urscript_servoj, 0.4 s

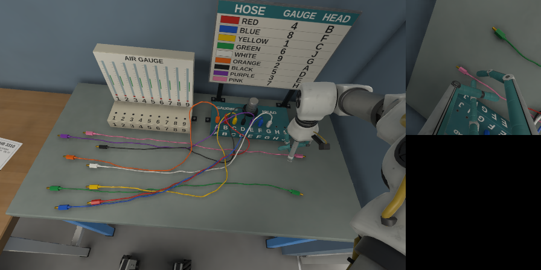R joints -51 145 -3 70 -41 50 85, 601 -537 52, 0 -25 -97, 0 97 -25, 44, tips 0 53 154, 13 8 200, -13 8 200. Torso joints 334. Base. Camera 236 -191 692, 54 -1 -84, 7 -100 6
servoj([-0.8821, 2.5374, -0.0513, 1.2226, -0.7119, 0.8741, 1.4831])
rq_move(191)
set_thumb([0.000, 0.053, 0.154])
set_index([0.013, 0.008, 0.200])
set_middle([-0.013, 0.008, 0.200])
set_torso([0.334])
set_base([0.000, 0.000, 0.0000])

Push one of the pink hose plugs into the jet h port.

servoj([-0.8977, 2.5302, -0.0420, 1.2019, -0.7119, 0.8785, 1.4744])
set_thumb([0.000, 0.054, 0.154])
set_index([0.014, 0.008, 0.200])
set_base([0.000, 0.000, -0.0001])
